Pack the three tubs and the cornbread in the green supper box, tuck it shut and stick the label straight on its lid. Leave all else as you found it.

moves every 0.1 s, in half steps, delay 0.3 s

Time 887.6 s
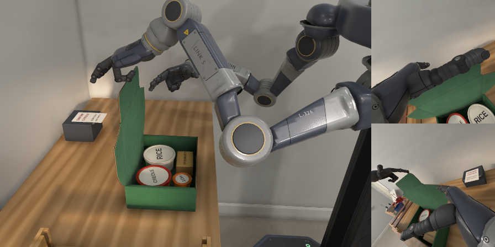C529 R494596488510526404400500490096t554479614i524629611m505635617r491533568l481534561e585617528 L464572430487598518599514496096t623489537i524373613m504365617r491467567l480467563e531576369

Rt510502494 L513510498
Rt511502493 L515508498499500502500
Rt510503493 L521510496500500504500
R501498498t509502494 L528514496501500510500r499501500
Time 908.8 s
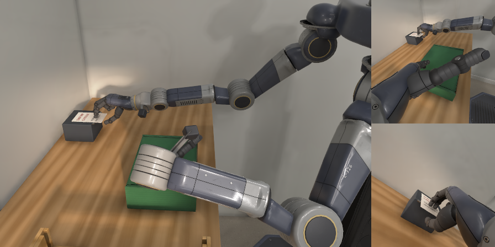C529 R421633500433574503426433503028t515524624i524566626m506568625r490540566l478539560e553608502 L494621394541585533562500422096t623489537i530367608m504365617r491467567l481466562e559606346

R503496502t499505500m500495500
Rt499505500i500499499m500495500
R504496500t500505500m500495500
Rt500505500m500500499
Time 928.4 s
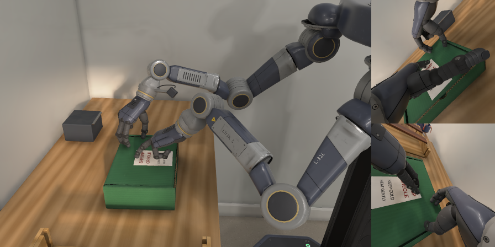C529 R461629455498600499429498430050t515514624i524580625m506579625r490540566l479539560e548603494 L487633431497600500597503476096t623489537i530367608m505364617r491467567l481466562e555612364

R547516496i500499500 L542506497
R547516496t501503500m501498500 L540504496m500508505
R545516499t501508500i500496500m500494499r500501498l500500498 L537504497m502511506
R542514500t501512499i499494500m500491499r500500497l501500497 L537504497m504512507e513508494
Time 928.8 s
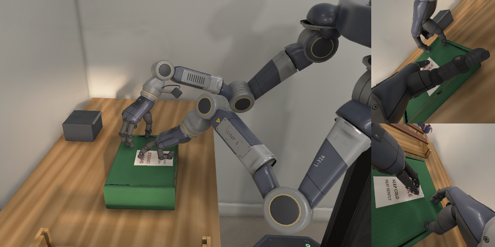C529 R465629456497600499429497430054t515515624i524581625m506585626r490540566l479539560e552607494 L492633432498600500597502476096t623489537i530367608m503361614r491467567l481466562e557614364

R535514500m500491499r500500497 L532506498m505513507e510506495
R526512499t501501500r500500497l501501497 L522506499m505512507
R518512501t500489501i501500500m500501501r500500502l500500502 L513506498
Rr500501503l500500502 Lm502510506
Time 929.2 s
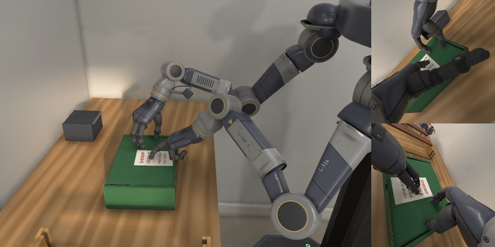C529 R473629455498600499429498430043t514522624i523579625m506582625r490540564l479539558e557613495 L500633431498600500597502476096t623489537i530367608m503363615r491467567l481466562e562617363

Rt500491501i502499500 Lm499509506
Rt500494501m501501501r500500502l500500501 L504506500m497509506
Rm501501501l500500501 Lm495509506
R506502501502500497500t499487500i501507500m501510501 L504498498m495511506
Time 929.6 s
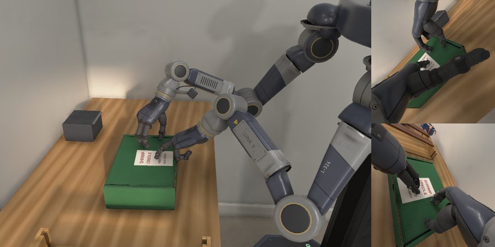C529 R476629455498600499429498430044t515520624i523580625m506578625r490540563l479539558e559614495 L502633431498600500597502477096t623489537i530367608m507365616r491467567l481466562e563618363

R506486501t499483499i501511500m501514500 L502482497
R505468503t500490499i500510500m501515500 L500468493
R503454507t500498500i499503500m500505500 L499458490m502501500
R503454518501502503500t500502500m500499500 L497454475504504498500m503494496
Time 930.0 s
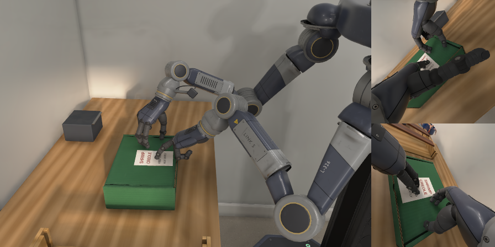C529 R476629455499600499429499430054t515512625i524581626m506580625r490540566l479539559e558614495 L503633431498600500597502476096t623489537i530367608m503365617r491467567l481466562e563618363

R502458532500506504500m499496500 L491456453509508496500m503492495
R502462546499512506500 L482458426513514494500e515490453
R503462560499516509500t500501500 L474460404517518492500m501497498e523490444
R503464568501516510500 L470460391522520490500e524488445
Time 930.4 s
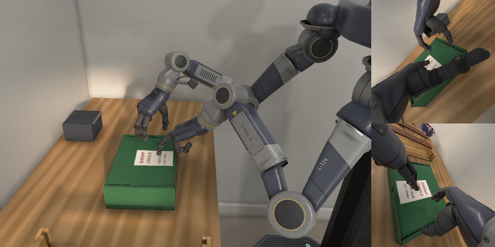C529 R477621457499600500429499430073t515503624i524590626m507592625r490540566l479539559e556611496 L503625428500600501597500475096t623489537i530367608m503372620r491467567l481466562e559615362

R502468569498516511500 L468464387525522490500m500499500
R503476565498516511500 L470468395522522490500
R503482556499514509500 L476476413519518493500
R502488539501510505500 L484484441512512496500
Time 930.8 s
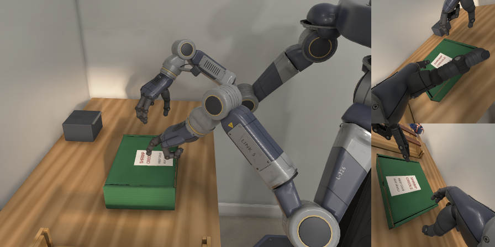C529 R476613470493600500422494438071t515504624i524590626m506590625r490540566l479539559e557612500 L498616409507599514593499463096t623489537i530367608m504366616r491467567l481466562e564613351

R501494517 L494492475505506499500
R502498504500502500500
L503500502
hold
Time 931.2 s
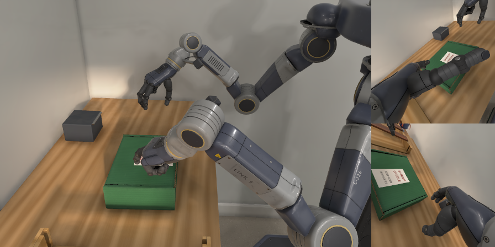C529 R476609482486599500416488447071t515504624i524590626m506590625r490540566l479539559e559613504 L492610390515595526587500450096t623489537i530367608m504365617r491467567l481466562e565609344

hold
hold
L502502501
hold
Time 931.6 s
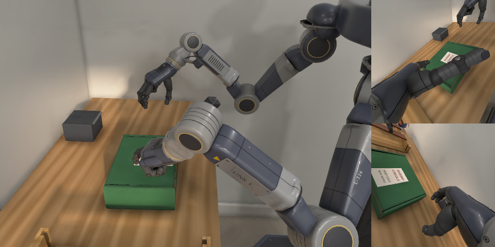C529 R476608482486599500416488447070t515504624i524590626m506590625r490540566l479539559e559613504 L492610389515595527586501450096t623489537i530367608m504365617r491467567l481466562e565609344

hold
L503500502
hold
L501500505498500499500
L497506536496508500500
L492514570494516499500
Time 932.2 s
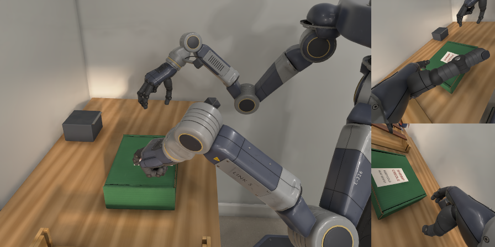C529 R476609482486599500416488447070t515504624i524590626m506590625r490540566l479539559e559613504 L492610389515595527586500450096t623489537i530367608m504365617r491467567l481466562e565609344

L487522590491518499500
L486526597489520498500e454480530
L485528594491522499500e451476534
L484530584493522500500
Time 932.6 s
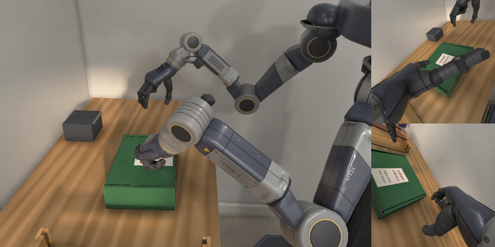C529 R476608482486599500416488447070t515504624i524590626m506590625r490540566l479539559e559613504 L491613399518596522582497443096t623489537i530367608m504365617r491467567l481466562e561608346

L486530566495520501500
L484530549495516501500
L485532533496514502500
L485532521498512503500
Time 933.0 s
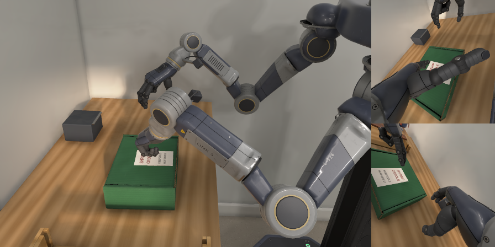C529 R476609482486599500416488447070t515504624i524590626m506590625r490540566l479539559e559613504 L487620419522597512572492431096t623489537i530367608m504365617r491467567l481466562e551603354

L488530512501508503500
L495526504499504502500
L501522503
L503518499
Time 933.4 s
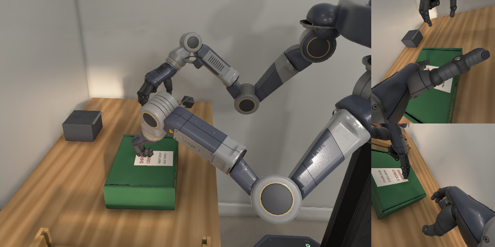C529 R476609482486599500416488447070t515504624i524590626m506590625r490540566l479539559e559613504 L483627425522597507564491424096t623489537i530367608m504365617r491467567l481466562e547602360

hold
Lm498505503
L502510501498500496500m496507505
Lm495509506
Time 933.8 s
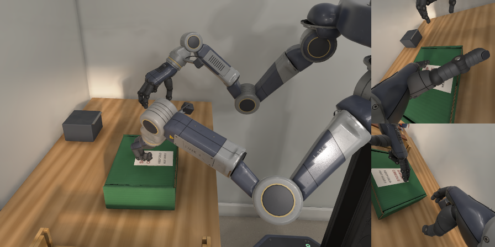C529 R476608482486599500416488447070t515504624i524590626m506590625r490540566l479539559e559613504 L482630426520598507564493423096t623489537i530367608m505363615r491467567l481466562e547603360

L503508499m494508506
L502494501494494494500m494509506
L499480502491486495500m494509505
L493474503490480497500m496506503
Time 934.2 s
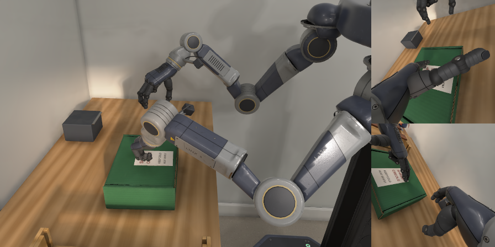C529 R476608482486599500416488447070t515504624i524590626m506590625r490540566l479539559e559613504 L482630426519598509564494423096t623489537i530367608m505364616r491467567l481466562e548604360

L488476504491476499500m501499498
L474482505490468501500m504494496e478474510
L458490507487460502500m504494496
L445494509485454502500m503496498
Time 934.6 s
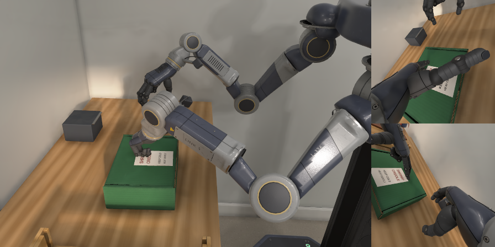C529 R476609482486599500416488447070t515504624i524590626m506590625r490540566l479539559e559613504 L481627427520598507570491429096t623489537i530367608m499373621r491467567l481466562e546602361

L444496511483452501500
L457500509486458501500
L474506508490466501500
L489526507495474501500
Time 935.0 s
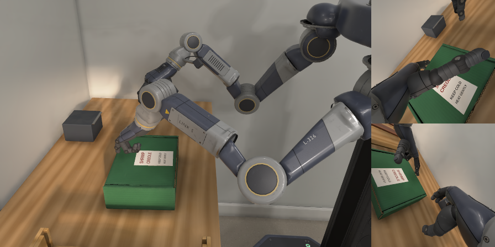C529 R476608482486599500416488447070t515504624i524590626m506590625r490540566l479539559e559613504 L470625428518598502589485458096t623489537i530367608m504366617r491467567l481466562e541596365

L496544507496482502500
L502542504497490501500
L509528501499496502500
L519514500
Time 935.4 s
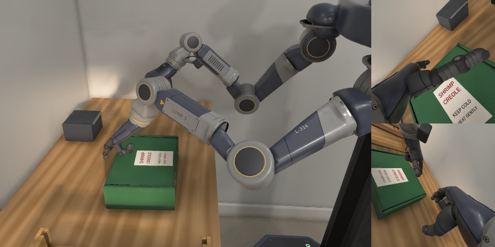C529 R476609482486599500416488447070t515504624i524590626m506590625r490540566l479539559e559613504 L464629430518598500597482482096t623489537i530367608m504366617r491467567l481466562e537592372

L529504499e508512486
L536500498e508510484
L540500499
L543500498i501501501
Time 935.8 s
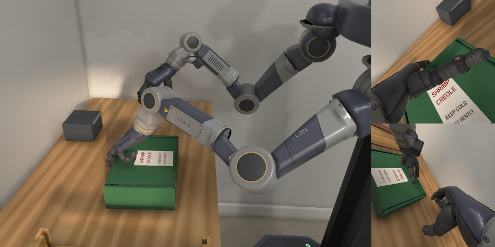C529 R476609482486599500416488447070t515504624i524590626m506590625r490540566l479539559e559613504 L466634430517599500598483485096t623489537i530366607m504366617r491467567l481466562e539596373

L543500498i502501500
L542500500
L539500501
L534502497499500497500i501500500
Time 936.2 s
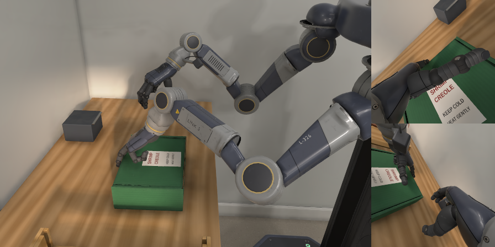C529 R476609482486599500416488447070t515504624i524590626m506590625r490540566l479539559e559613504 L475634430517599500598484485096t623489537i530364605m504366617r491467567l481466562e542599369

L525502497i502500500
L517502499
L507500500
L503498499500500500500i501501500
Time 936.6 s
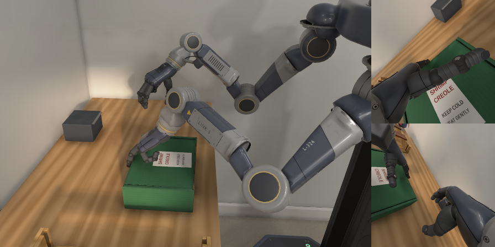C529 R476609482486599500416488447070t515504624i524590626m506590625r490540566l479539559e559613504 L482634430517599500598483486096t623489537i531364605m504366617r491467567l481466562e545603367

Li501501500
Li502500500
L502500501
L497494501
L490484501
L489466498i501500500
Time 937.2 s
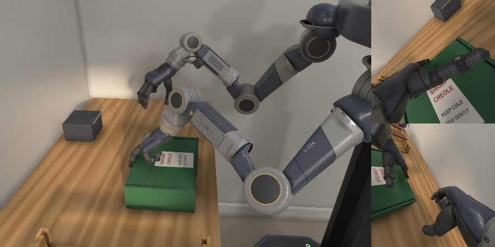C529 R476609482486599500416488447070t515504624i524590626m506590625r490540566l479539559e559613504 L483634430517599500598483486096t623489537i533364605m504365617r491467567l481466562e546604366

L495452492
L500446484502502501500e486476489
L508448472504504500500e494482475
L522452445511512502500
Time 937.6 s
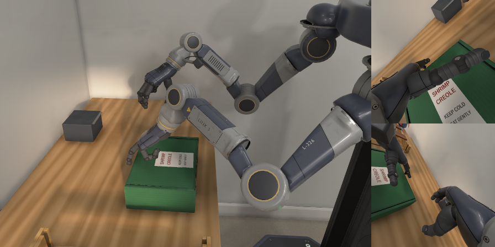C529 R476609482486599500416488447070t515504624i524590626m506590625r490540566l479539559e559613504 L481631430517598500597483486096t623489537i534364605m504365617r491467567l481466562e544602367

L538458418517522503500
L553462394524530503500
L558466381527534502500
L559472384527534502500
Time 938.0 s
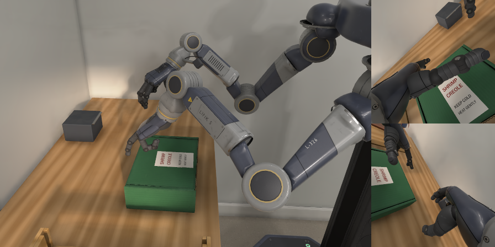C529 R476609482486599500416488447070t515504624i524590626m506590625r490540566l479539559e559613504 L483620424516599503597484481096t623489537i535364604m504365617r491467567l481466562e544600361

L553478397526530504500e574526456
L539486425520522503500
L524492456512514500500
L510498483
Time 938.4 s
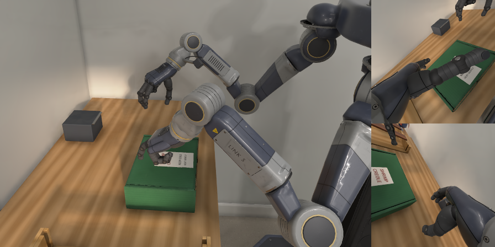C529 R476608482486599500416488447070t515504624i524590626m506590625r490540566l479539559e559613504 L494613403516597516591492459096t623489537i535364604m504365617r491467567l481466562e562609346

L503500495
hold
hold
hold
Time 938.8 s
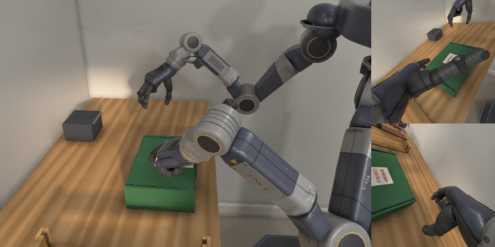C529 R476609482486599500416488447070t515504624i524590626m506590625r490540566l479539559e559613504 L501610389516595526584501446096t623489537i535364604m504365617r491467567l481466562e570611342

hold
hold
hold
hold
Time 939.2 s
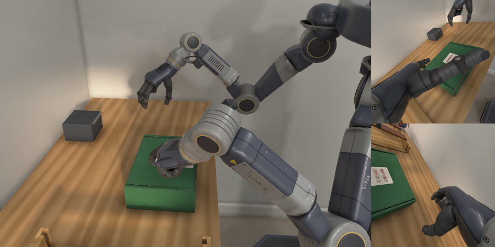C529 R476608482486599500416488447070t515504624i524590626m506590625r490540566l479539559e559613504 L501610389517595526584500446096t623489537i535364604m504365617r491467567l481466562e570611342

hold
hold
hold
hold
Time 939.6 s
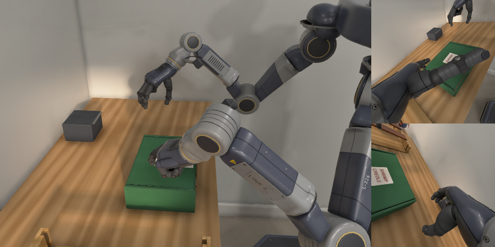C529 R476609482486599500416488447070t515504624i524590626m506590625r490540566l479539559e559613504 L501610389517595526584500446096t623489537i535364604m504365617r491467567l481466562e570611342

done
